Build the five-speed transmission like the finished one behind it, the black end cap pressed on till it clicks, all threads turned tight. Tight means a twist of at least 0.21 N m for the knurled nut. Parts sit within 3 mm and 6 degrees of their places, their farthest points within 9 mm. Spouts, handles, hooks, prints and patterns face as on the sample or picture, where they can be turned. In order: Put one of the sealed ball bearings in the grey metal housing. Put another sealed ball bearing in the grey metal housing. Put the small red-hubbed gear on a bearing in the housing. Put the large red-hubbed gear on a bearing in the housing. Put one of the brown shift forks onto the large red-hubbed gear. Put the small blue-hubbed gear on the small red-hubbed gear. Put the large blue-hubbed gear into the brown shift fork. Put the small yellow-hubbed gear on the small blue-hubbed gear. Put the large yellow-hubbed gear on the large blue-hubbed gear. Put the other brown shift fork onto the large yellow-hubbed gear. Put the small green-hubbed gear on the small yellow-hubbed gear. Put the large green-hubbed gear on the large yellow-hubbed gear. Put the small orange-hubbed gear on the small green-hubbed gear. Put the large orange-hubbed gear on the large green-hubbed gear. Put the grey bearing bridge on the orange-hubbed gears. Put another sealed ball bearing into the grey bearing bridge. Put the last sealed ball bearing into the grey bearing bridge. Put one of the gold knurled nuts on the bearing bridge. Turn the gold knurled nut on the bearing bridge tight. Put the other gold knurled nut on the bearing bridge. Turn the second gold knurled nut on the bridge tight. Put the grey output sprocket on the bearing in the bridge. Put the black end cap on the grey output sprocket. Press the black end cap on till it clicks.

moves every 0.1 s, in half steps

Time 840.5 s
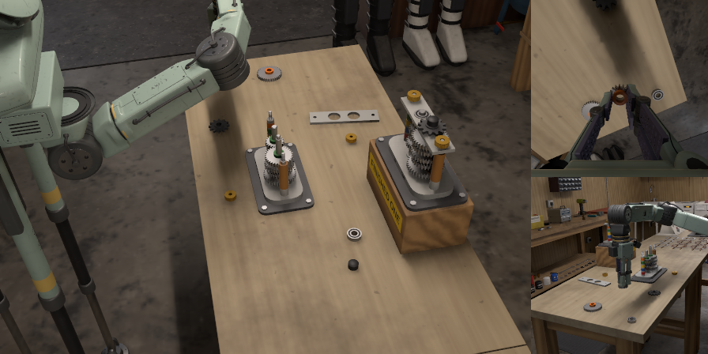C542 R468728630500600501406500533022e471679541

R529444411498498500500
R531448408498498500500e512474415
R532456406e508478412
R532460402498496502500e505482410
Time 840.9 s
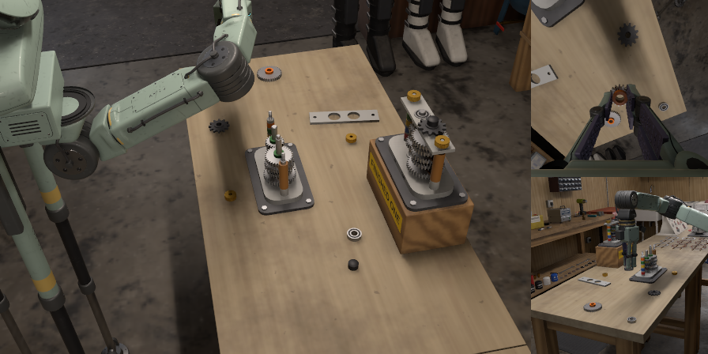C542 R475718611501600501405500532022e474673523

R532466402e501488409
R534466400498496500500e497490408
R532472400e494496410
R532476400500498500500e492500412
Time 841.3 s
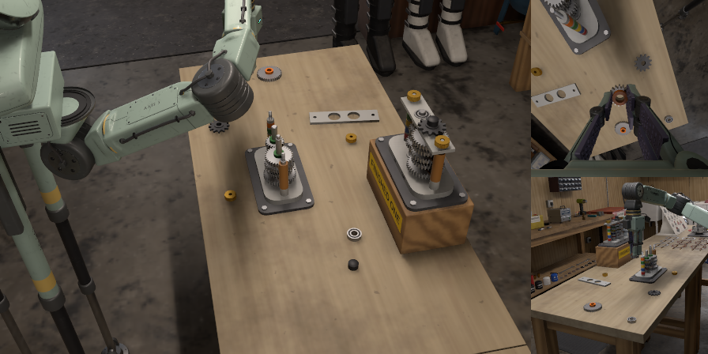C542 R481711589501600500404501530022e474671504

R535482398500498502500e488504413
R535484396498496502500e484508414
R535488396e481510418
R535490398e479514420
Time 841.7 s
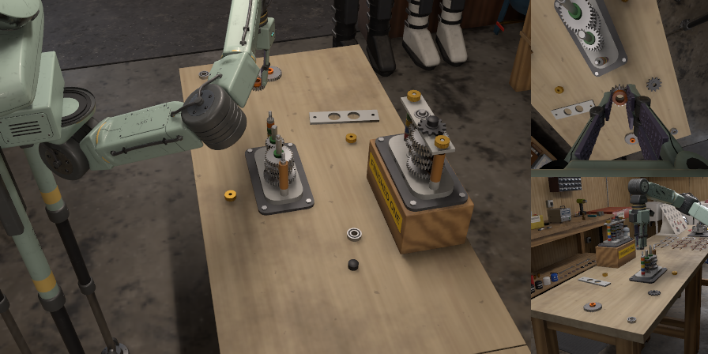C542 R489708568500600500404500528022e470673485

R535496398500498500500e476516421
R532504400e474520425
R532516406e475524431
R527524421498498500500e471510443
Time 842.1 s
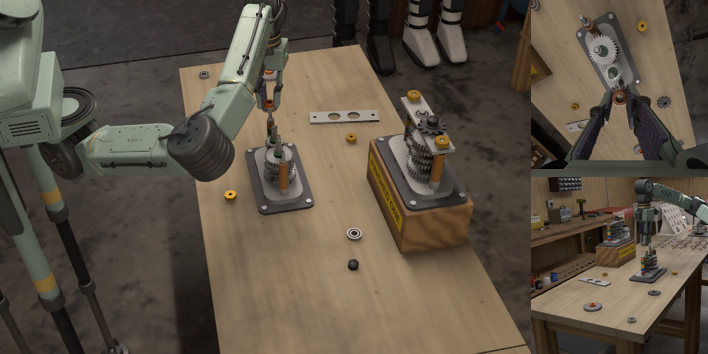C542 R496710547500600501404500527022e465678469

R516526452e474496461
R508522475e483492479
R504514490e491496491
Re496496497
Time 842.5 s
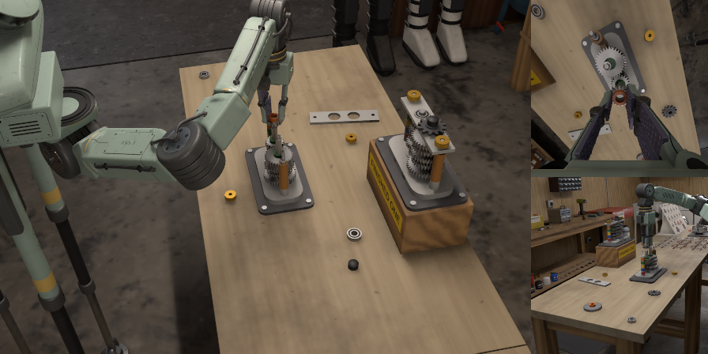C542 R497714542500600500403500526022e461677463

hold
hold
hold
R500508500
R500518500
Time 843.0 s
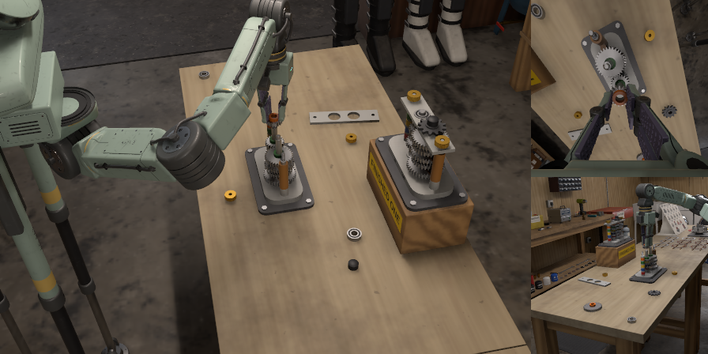C542 R497714542500600500403500526022e461677463

R500524500
R500528500
R500536500
R500542500
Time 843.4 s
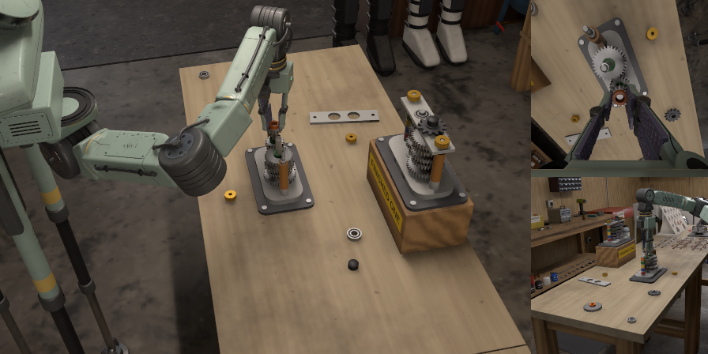C542 R497721542500600500403500526022e461680462

R500536500
R500522500
R500508500e498498498
R500502500
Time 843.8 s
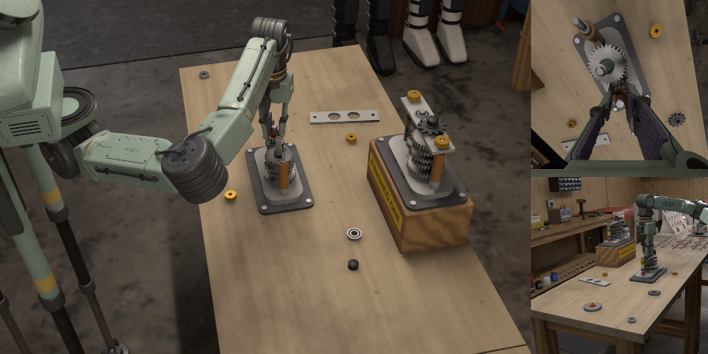C542 R497726542500600500403500526022e462683461

hold
hold
R500502500500500500510
R500502500500500500509
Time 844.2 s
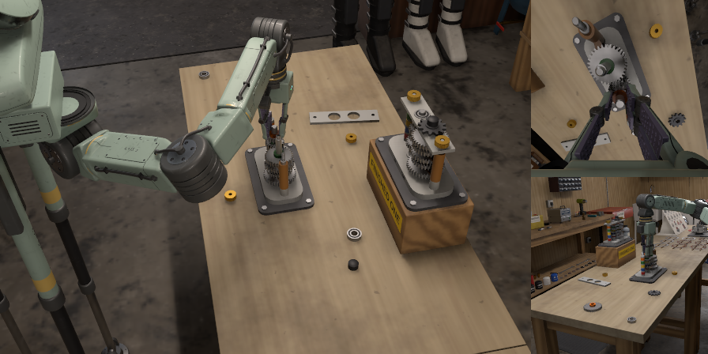C542 R497726542500600500403500526024e462682461

hold
hold
R500492500
R500480500
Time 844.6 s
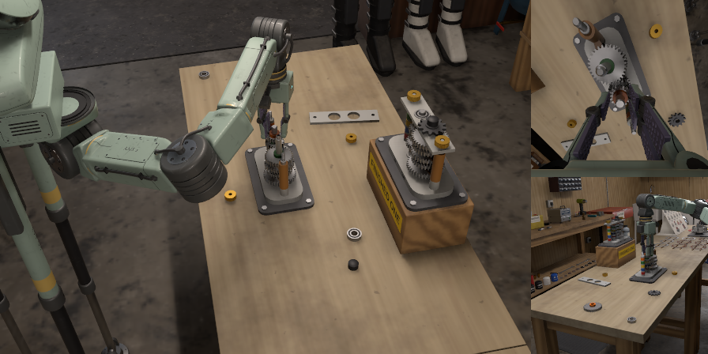C542 R497725542500600500403500526031e462682461

R500464502
R499450504
R495450519
R486464546500502500500e512470538
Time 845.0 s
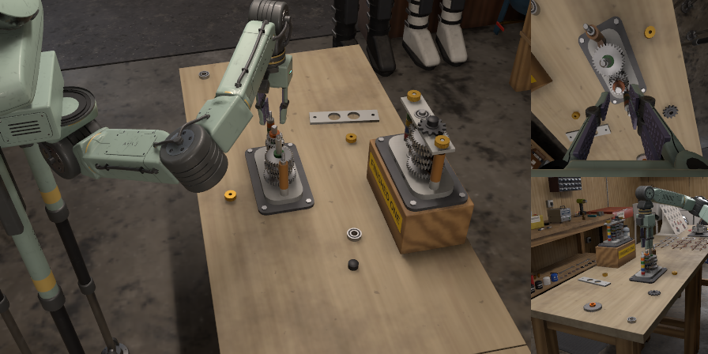C542 R496716545500600500403500526031e462679463

R478482575500502500511e521470556
R474494597e531476574
R476498608500502500500e533480584
R478500612e532484592
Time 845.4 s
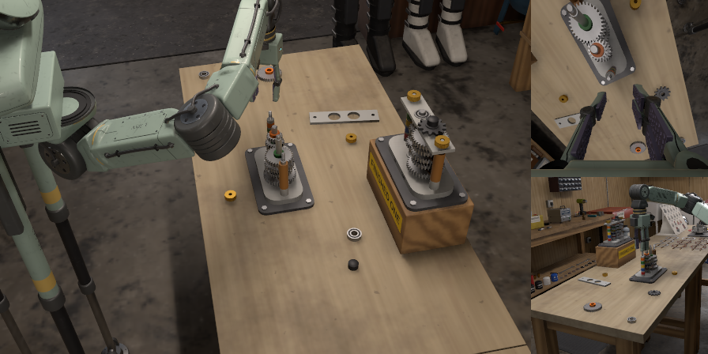C542 R492714566500600500404500528042e468673478

R482502613500504500500e527488594
R484504611e524492599
R490506612502502500500e518496600
R494510614502502500500e514500604
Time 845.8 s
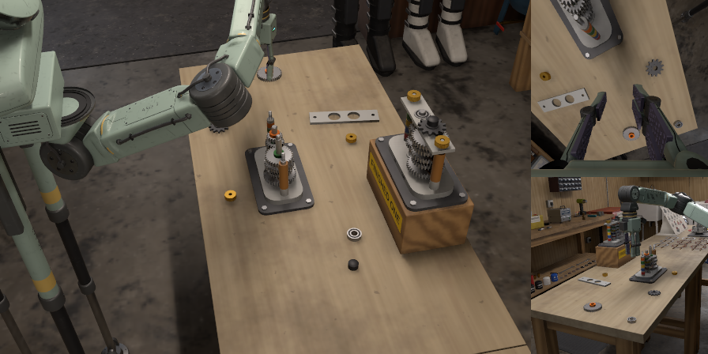C542 R488715589500600499404500529042e473671500

R496516611502504498500e510506603
R500520613e505510606
R504526610502502500500e499516603
R506532610502504500500
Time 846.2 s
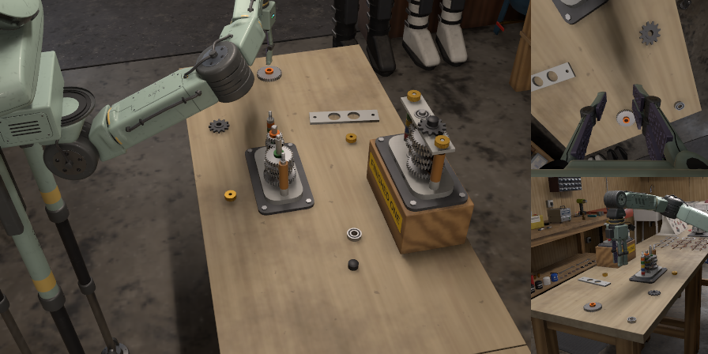C542 R488719613499600500405499531042e474673522

R511538609
R513544607500502498500
R516550602500502498500e473534603
R519558594e468536598
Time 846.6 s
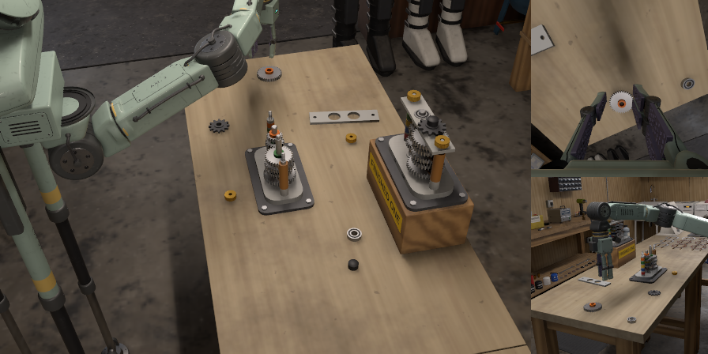C542 R491729635499600499406499533042e470680546

R520566586502502498500
R517574570502502498500
R515568547
R511552522
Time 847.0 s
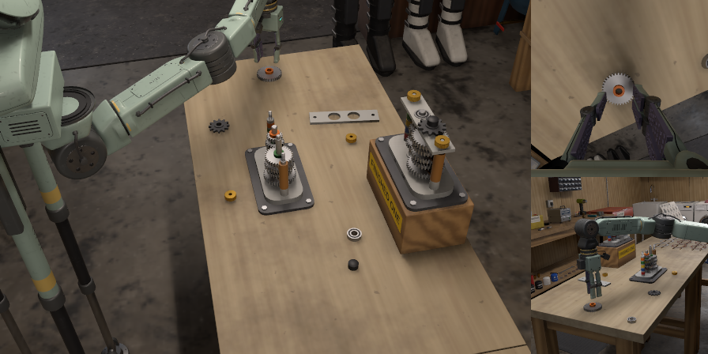C542 R494742648499600500406499534042e463689563

R505530507
R502512500
hold
hold
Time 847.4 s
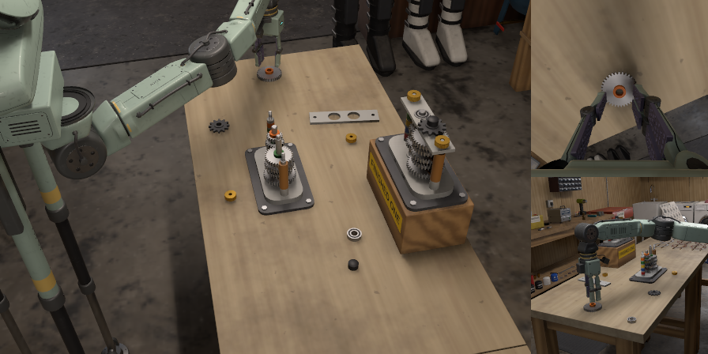C542 R494745648500600500406500534042e464692563

hold
hold
hold
R502500500
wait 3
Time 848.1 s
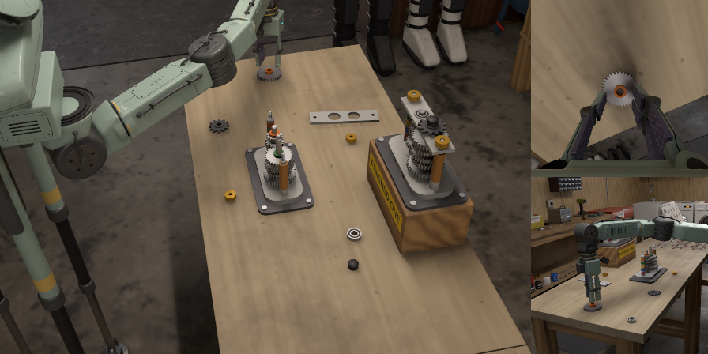C542 R494745648500600500406500534042e464692563

R498506500
R498514502
R500524502
R500530500
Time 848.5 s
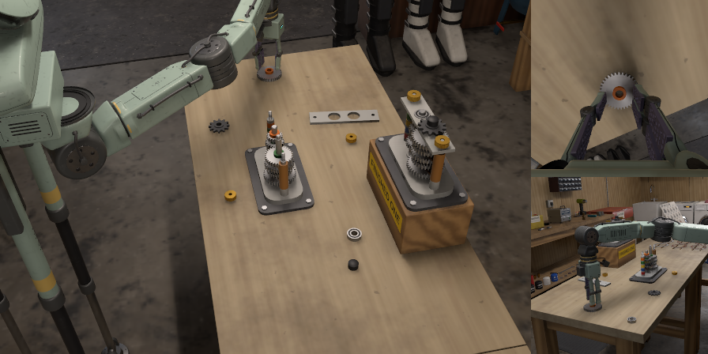C542 R494749649500600500406500534042e464693563

R500526500
R500518500
R500510500
hold
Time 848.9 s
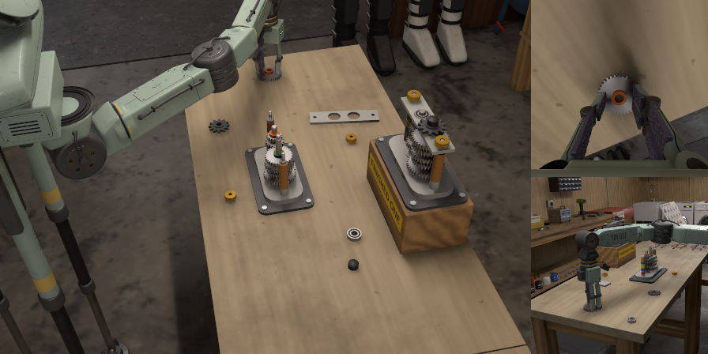C542 R494752648500600500406500534042e465695563

hold
R500498500500502500470
hold
R500500500500500500500
hold
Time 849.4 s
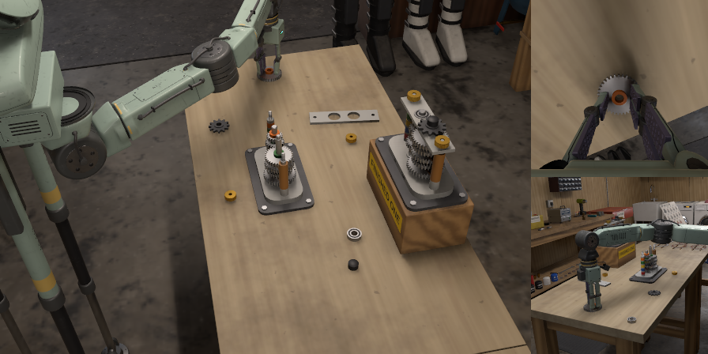C542 R494752648500600500406500535030e465695563

hold
hold
hold
hold
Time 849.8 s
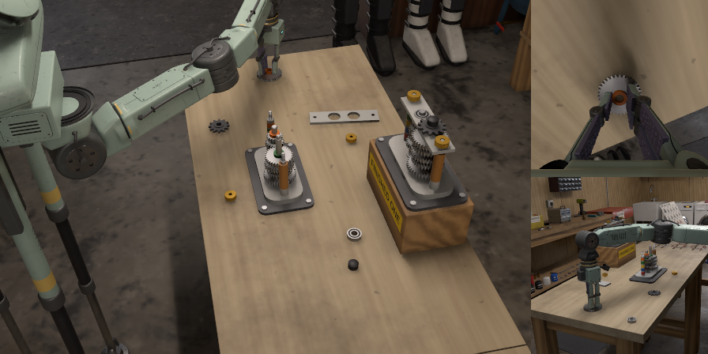C542 R494752648500600500406500535023e465695563

R500498500e498490502
R500488500
R500472498
R500446488
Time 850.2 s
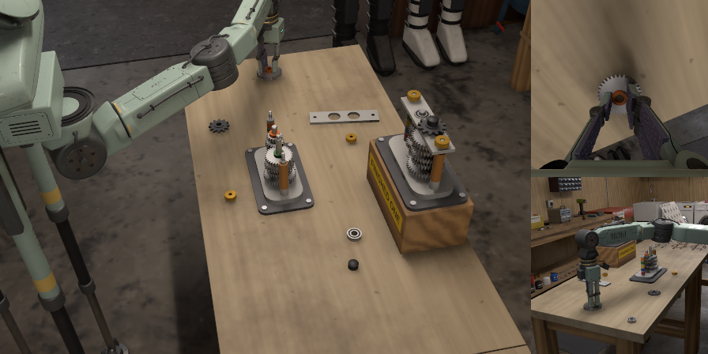C542 R494750648500600500406500535023e464693563

R500422474
R501412454
R502416436e523446433
R505424420
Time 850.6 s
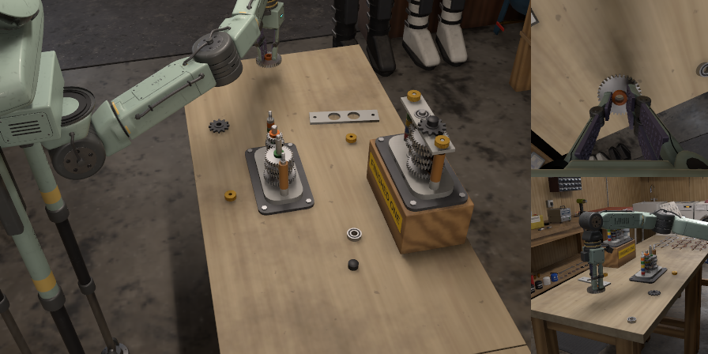C542 R494733639500600501406500535023e468684553

R504432414500502502500
R503440407
R504446403498502500500e517464408
R504452403e509462408
